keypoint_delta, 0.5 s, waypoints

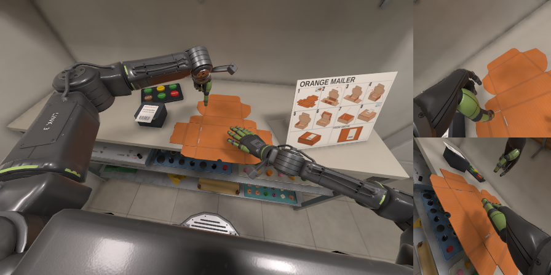R 147 517 305, -12 96 25, -45 -28 85, 28, tips 56 104 75, 26 140 101, 5 153 102, -18 145 98, -40 120 89. L -2 389 513, 0 100 -1, -4 -1 -100, 47, tips 15 -3 124, 15 -87 122, 6 -43 74, -10 -40 66, -22 -39 60. Base. Head 8 54. Camera 1407, 0 81 59, 100 0 0

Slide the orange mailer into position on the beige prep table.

R445555504497499504501501496t500500500i501503496m500500500r500500499l500503496 L497589571507501524493499480t501484483i501514486m500500500r500500500l500500500 B500500500
